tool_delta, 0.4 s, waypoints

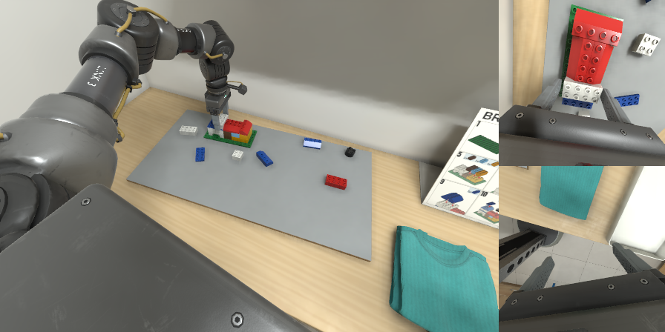R 486 322 -70, 0 100 0, 100 0 10, 110. L -105 527 649, 0 100 1, -30 1 -96, 74. Base. Head 32 51. Camera 606, 0 78 63, 100 0 0

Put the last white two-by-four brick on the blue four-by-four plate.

R500500500 L500500494500500500500 B500500500
